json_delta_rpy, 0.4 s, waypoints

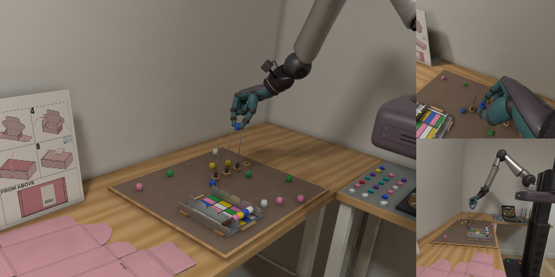R 577 36 204, -1 38 -93, 100 2 0, 6, tips 16 30 125, 16 58 126, 7 45 64, -10 42 57, -21 41 52. Base. Camera -160 971 593, 63 -69 -35, -71 -69 9

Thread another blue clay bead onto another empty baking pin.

{"arm": {"position": {"x": 40.9, "y": -76.4, "z": -13.1}, "rotation": {"roll": 0.1, "pitch": 0.2, "yaw": -10.3}, "grip": 0.00, "thumb": {"thumb_x": 0.0, "thumb_y": 9.1, "thumb_z": -3.0}, "index": {"index_x": 2.0, "index_y": -10.1, "index_z": -3.0}, "middle": {"middle_x": 0.0, "middle_y": 0.0, "middle_z": -1.0}, "ring": {"ring_x": 0.0, "ring_y": 1.0, "ring_z": -1.0}, "little": {"little_x": -0.1, "little_y": 0.6, "little_z": -0.5}}, "base": {"forward": -0.7, "left": -0.6, "turn_left": 0.0}}
